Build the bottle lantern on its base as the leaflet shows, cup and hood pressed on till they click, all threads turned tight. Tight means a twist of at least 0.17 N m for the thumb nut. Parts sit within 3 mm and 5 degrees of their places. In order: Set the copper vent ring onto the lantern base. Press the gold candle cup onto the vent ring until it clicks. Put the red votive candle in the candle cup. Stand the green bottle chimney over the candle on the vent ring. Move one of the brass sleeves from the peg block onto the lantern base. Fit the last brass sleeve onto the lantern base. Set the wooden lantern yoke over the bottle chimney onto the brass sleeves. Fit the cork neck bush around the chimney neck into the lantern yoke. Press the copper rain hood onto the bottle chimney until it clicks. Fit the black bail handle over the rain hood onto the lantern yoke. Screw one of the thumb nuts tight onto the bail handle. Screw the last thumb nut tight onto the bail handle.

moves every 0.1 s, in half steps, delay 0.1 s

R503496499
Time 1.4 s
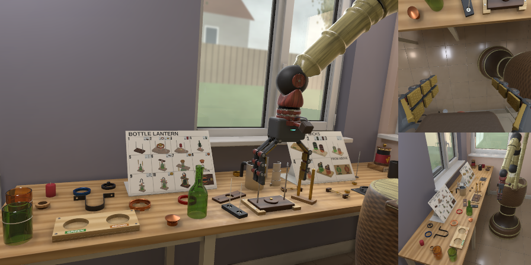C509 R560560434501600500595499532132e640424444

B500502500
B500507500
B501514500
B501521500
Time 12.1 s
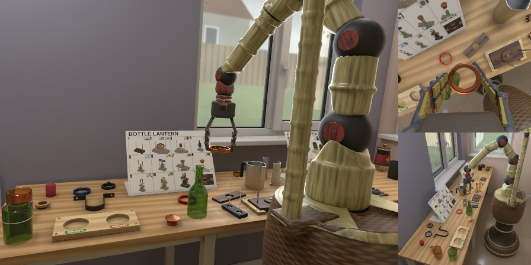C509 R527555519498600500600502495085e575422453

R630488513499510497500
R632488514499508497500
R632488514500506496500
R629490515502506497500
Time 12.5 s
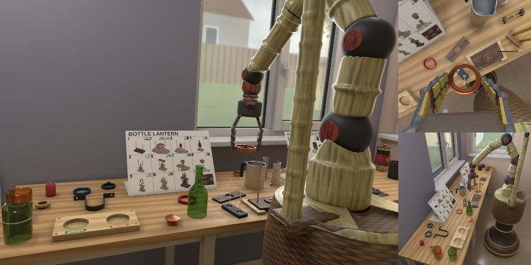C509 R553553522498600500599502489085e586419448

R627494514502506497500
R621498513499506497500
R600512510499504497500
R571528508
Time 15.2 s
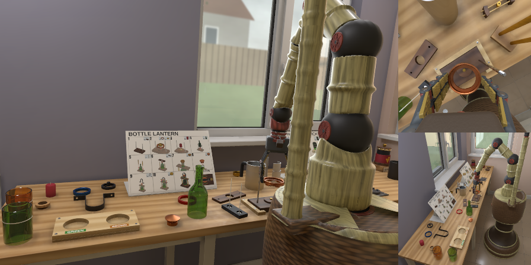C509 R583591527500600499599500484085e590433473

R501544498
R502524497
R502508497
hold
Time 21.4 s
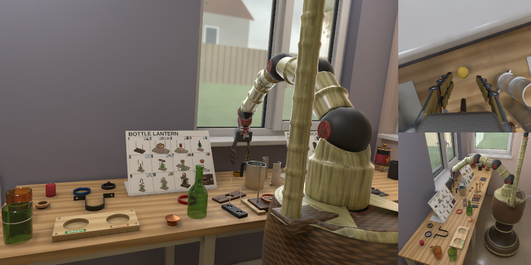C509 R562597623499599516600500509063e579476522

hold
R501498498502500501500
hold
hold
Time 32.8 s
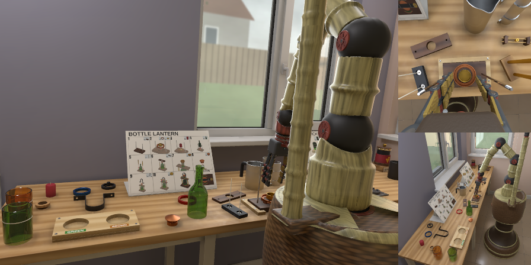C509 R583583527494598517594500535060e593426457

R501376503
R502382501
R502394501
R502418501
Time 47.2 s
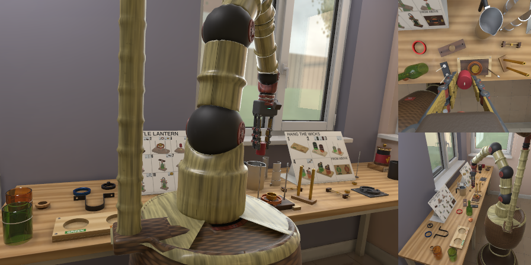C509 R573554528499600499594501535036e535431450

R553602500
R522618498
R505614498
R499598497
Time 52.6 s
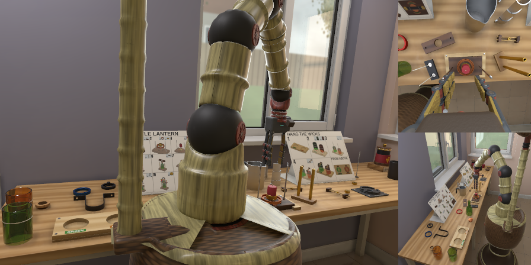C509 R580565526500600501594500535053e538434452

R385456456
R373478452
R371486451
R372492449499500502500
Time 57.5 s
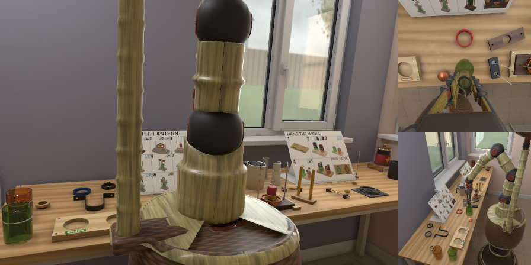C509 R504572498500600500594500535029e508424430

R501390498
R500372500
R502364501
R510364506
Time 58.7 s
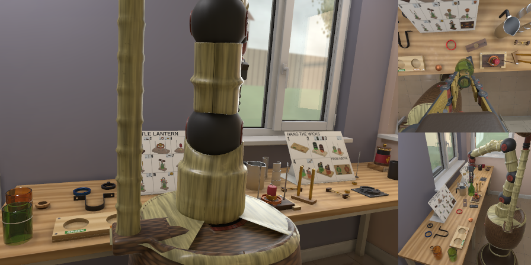C509 R533519509499600499594502535029e512415414

R631488544
R630490545
R627498543
R619520541
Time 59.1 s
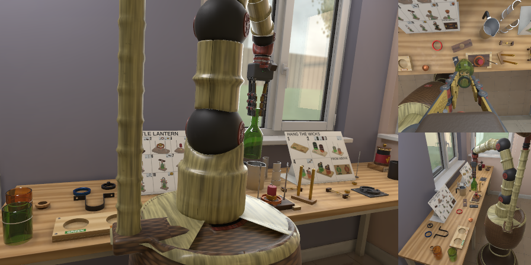C509 R560517518498600499594502535029e521418427

R608548537
R575584526
R542610512
R513622501
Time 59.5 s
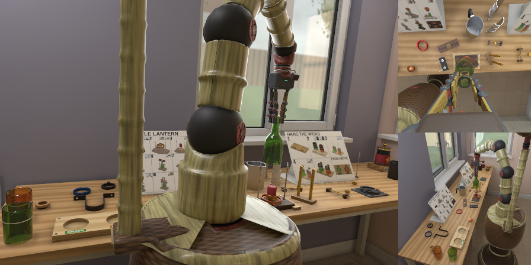C509 R581527527499600499594501535029e533424441

R500618496
R497604496
R497584496
R499556497
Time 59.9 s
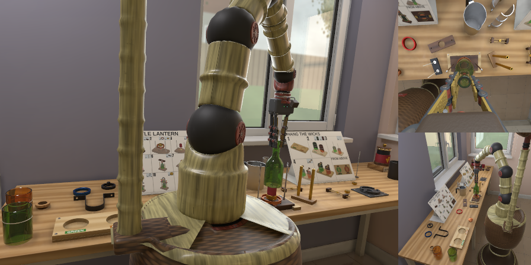C509 R583552527500600500594500535029e537431448

R497532496
hold
R497500496
hold
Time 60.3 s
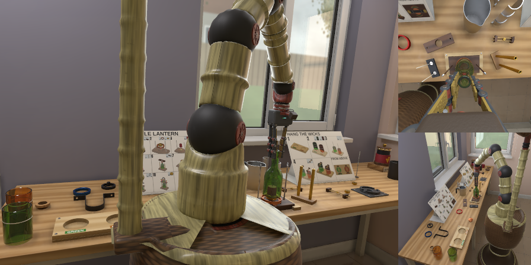C509 R583561527500600500594500535029e539434451

hold
hold
hold
R497494496
hold
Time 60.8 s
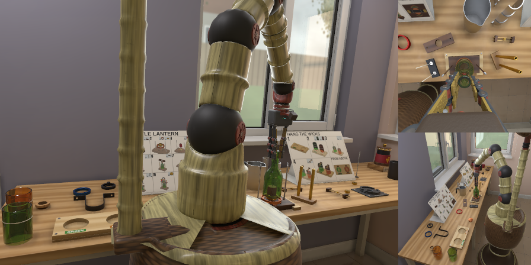C509 R583561527500600500594500535029e539434452

hold
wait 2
R497498496
R497502496
R497506496
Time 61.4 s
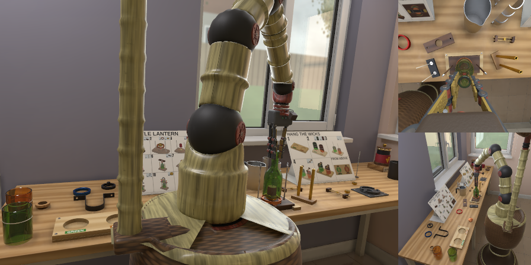C509 R583561527500600500594500535029e539434451

R497508496
R497508496
R497506496
R499506497
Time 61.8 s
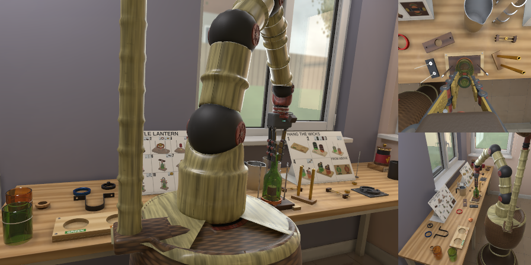C509 R583564527500600500594500535029e540435452

R499506497
R499504497
R499504497
hold
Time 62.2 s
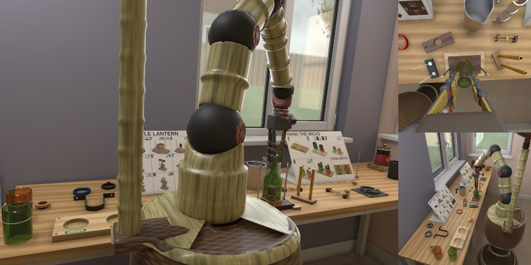C509 R583565527500600500594500535029e540435453

hold
R499500497
R499498497500500500516
R499496497
hold
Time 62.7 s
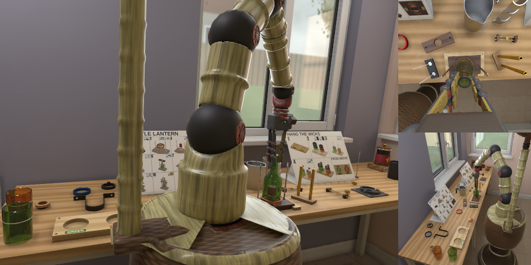C509 R583565527499600500594501535029e540436453

hold
R497496496
hold
hold
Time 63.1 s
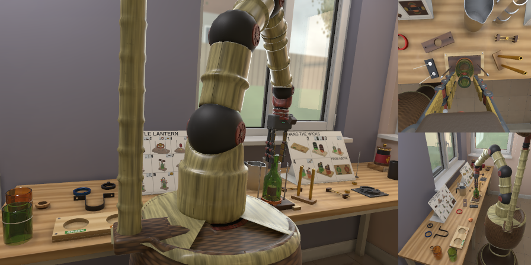C509 R583565527500600500594500535045e540435453

hold
R499476497
R503454499500500500485
R520428504
R544422511
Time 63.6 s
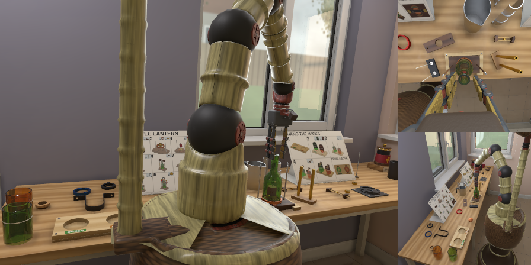C509 R583559527500600500594500535045e539434451

R579448526
R607490534
R619524537
R621534538501502498500
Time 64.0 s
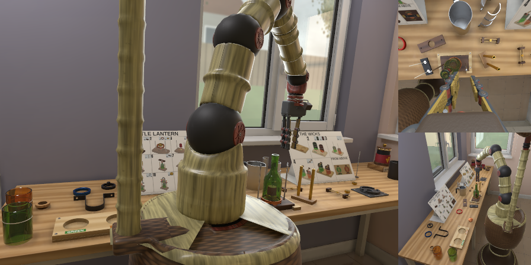C509 R601552533499600500594501535030e546436454

R615536532
R609534531502500497500
R589536525
R567538519
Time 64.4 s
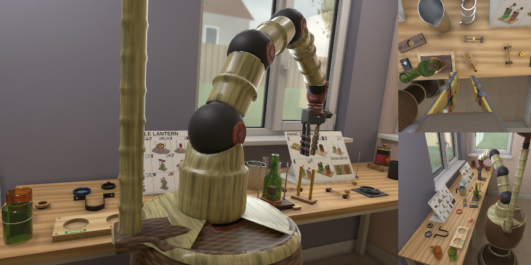C509 R624559540499600500594501535030e561451464

R535534508
R511526501
R499514497
hold
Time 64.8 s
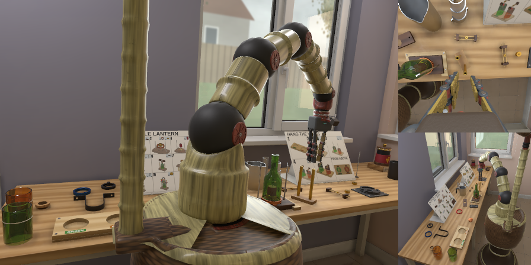C509 R631566542499600500594501535030e567459468

hold
hold
R501514498
R500532500
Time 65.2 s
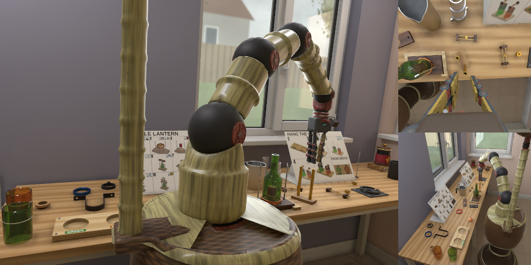C509 R631567542500600500594500535030e567460468

R500552500
R498554499
R497546496
R497528496
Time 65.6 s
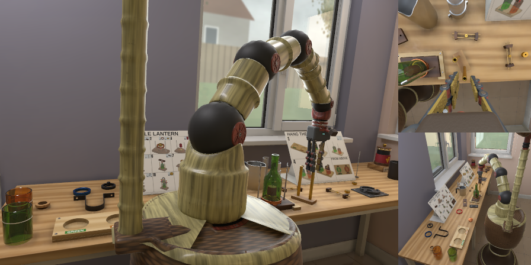C509 R631578543500600500594500535030e569464470

R499510497
hold
hold
R499496497500500500470
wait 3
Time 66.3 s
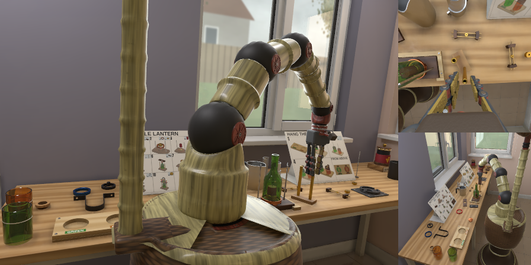C509 R631581543500600500594500535030e570466471

hold
hold
hold
hold
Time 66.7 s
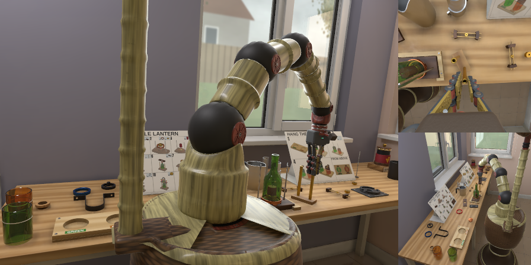C509 R631581543500600500594500535012e570466471

hold
hold
hold
hold
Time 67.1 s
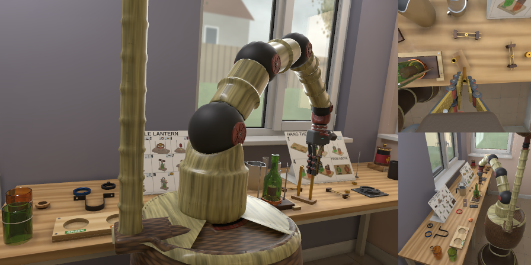C509 R631581543500600500594500535011e570466471

R497476496
R497452496
R498416499
R498394499
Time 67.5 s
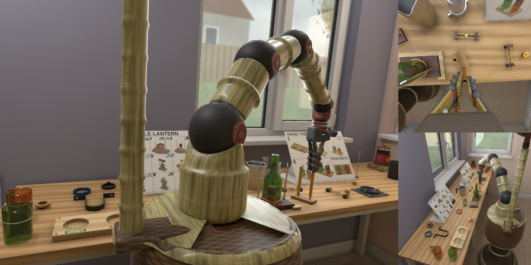C509 R631575543500600500594500535011e569464470

R497378498
R490372494
R470374488
R448382482
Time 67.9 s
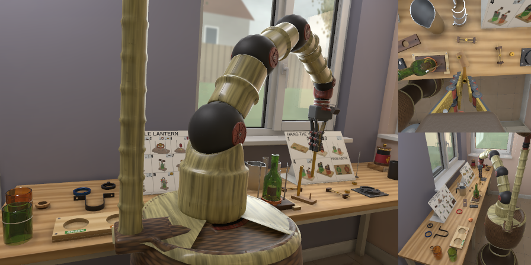C509 R630551542500600500594500535011e565454465

R422400475
R405418470
R397434468
R403446469
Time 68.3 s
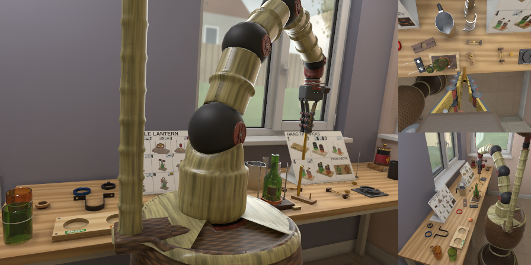C509 R613532537501600501594499535011e553440457

R430482477
R462516486
R487532495
R497524498
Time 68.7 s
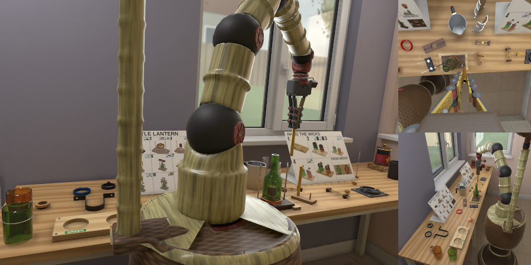C509 R601532534500600500594500535011e544433451

R497510496
hold
hold
hold
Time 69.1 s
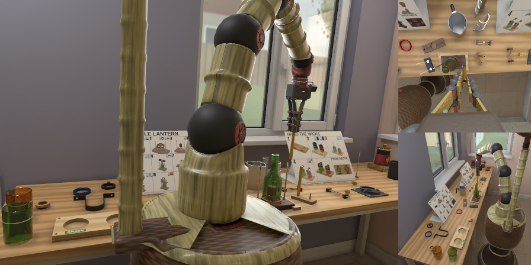C509 R601533533500600500594500535011e544433451

hold
R497500498
R494502494
R492502493
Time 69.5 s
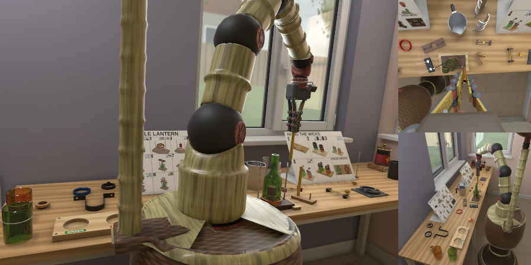C509 R601534533500600500594500535011e544433451

R492500493
R491500495
R491502495
R492504493
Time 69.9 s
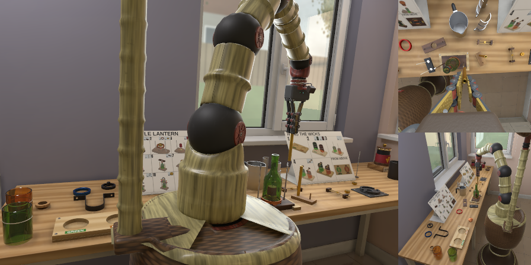C509 R599535533500600500594500535011e544432451

R492504493
R496504495
R497506496
R499508497
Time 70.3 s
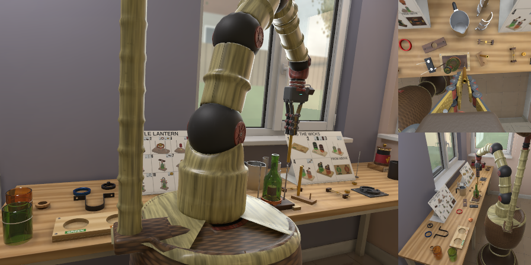C509 R599537532500600500594500535011e543432450

R499508497
R499508497
R497508496
R497506496
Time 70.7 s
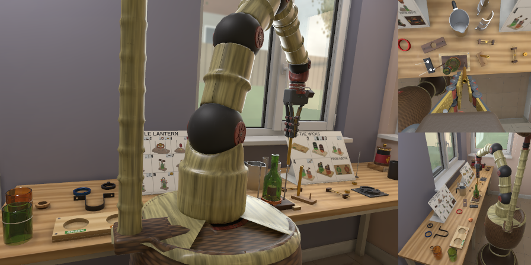C509 R599539532500600500594500535011e544433451

R497504496
hold
R499498497
R499496497
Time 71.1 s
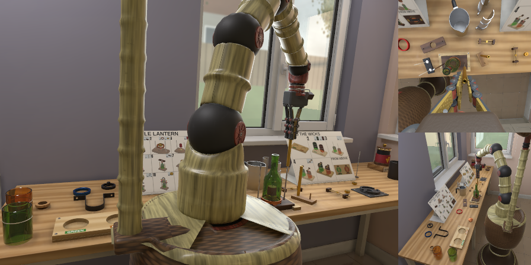C509 R599541532500600500594500535011e544433451

hold
R499498497
R499510497
R497526496
R497550496
R499566497
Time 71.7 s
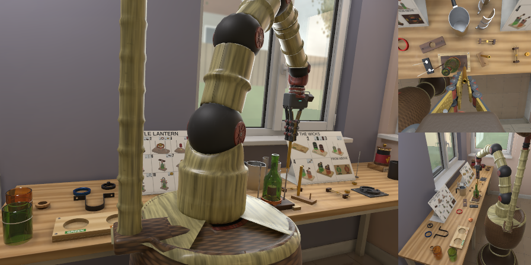C509 R599544532500600500594500535011e545434452

R499582497
R499586497
R497586496
R498580495
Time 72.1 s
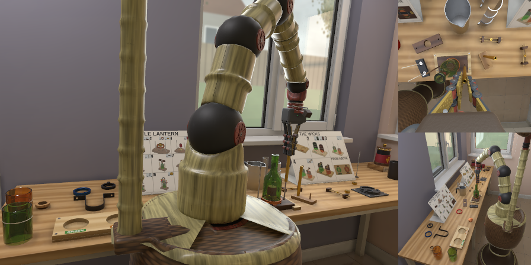C509 R599561533500600500594500535011e548440457

R498570495
R497558496
R497538498
R497518496
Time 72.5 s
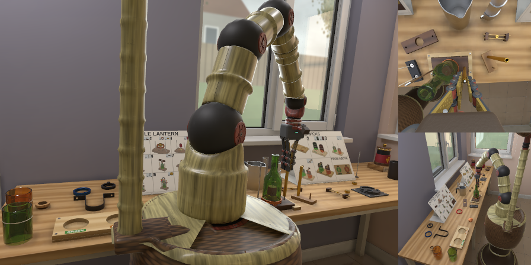C509 R599576533500600500594500535011e551446462

R499504497
hold
hold
R497500496500500500513
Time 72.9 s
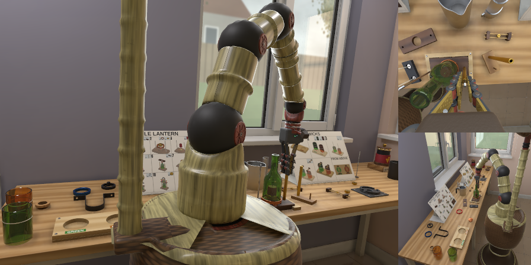C509 R599579533500600500594500535011e552448463

hold
hold
hold
R498498499
hold
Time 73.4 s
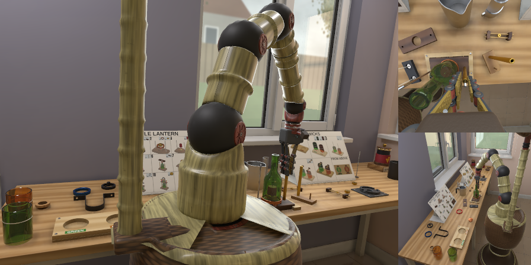C509 R599580532500600500594500535019e552448463

hold
hold
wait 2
R499476497
R499452497
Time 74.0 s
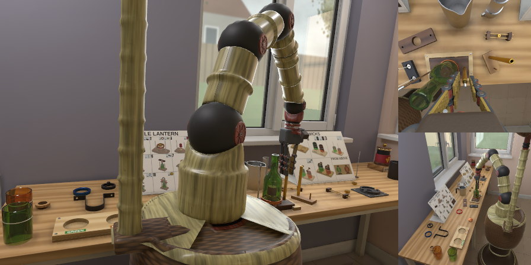C509 R599579533500600500594500535025e552448463

R501418498
R505404503500500500506
R534412530
R561444555
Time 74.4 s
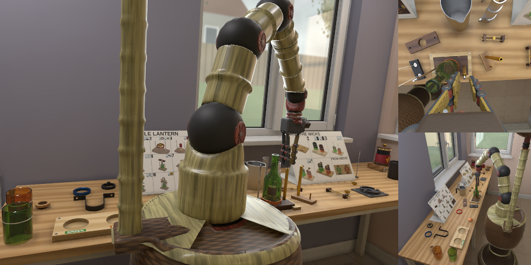C509 R600563533500600500594500535025e549442459

R584484572
R586510576
R572524561
R552526543
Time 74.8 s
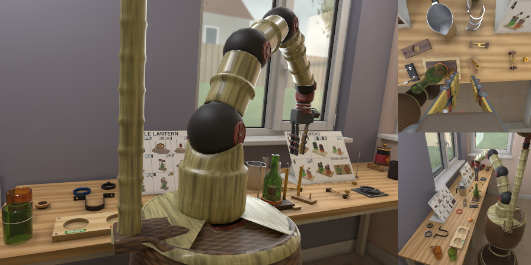C509 R614560546499600499594501535030e558452467

R526526519
R509522505
R499514497
hold
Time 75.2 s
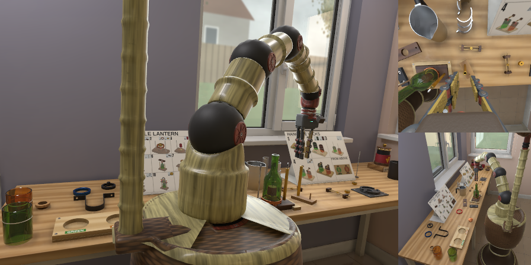C509 R621566552500600499594501535031e563461473

R498498499
hold
R498500499
R498514499
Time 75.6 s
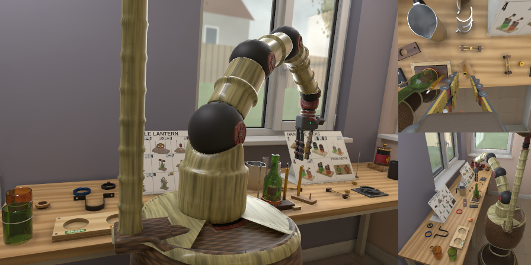C509 R621566553500600500594500535031e563461473

R500532500
R498550499
R498556499
R497546496
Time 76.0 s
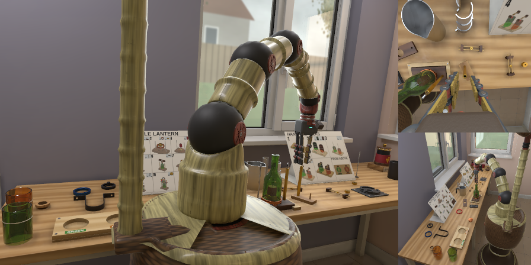C509 R621575553500600500594500535031e564466475

R499530497
R499510497
hold
hold
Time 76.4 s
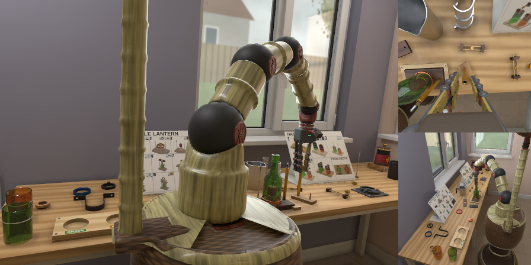C509 R621581553500600500594500535031e565468476

R499496497500500500470
hold
hold
hold
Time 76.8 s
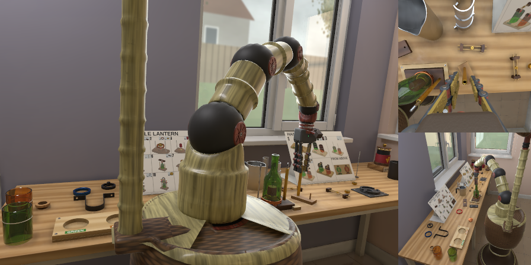C509 R621581553500600500594500535029e565468476

hold
hold
hold
hold
